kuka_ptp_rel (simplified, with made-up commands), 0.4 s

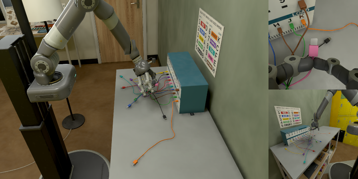R joints -1 36 24 117 105 -47 44, 635 91 177, 49 -31 -81, -46 -89 6, 0, tips 0 -11 159, 30 95 176, 0 8 162, -30 94 176. Torso joints 890. Base. Camera 510 -1015 893, 0 83 -55, 100 -4 -5

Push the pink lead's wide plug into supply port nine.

PTP_REL {A1 3.79, A2 -0.38, A3 0.88, A4 1.44, A5 -19.66, A6 6.18, A7 -0.63}
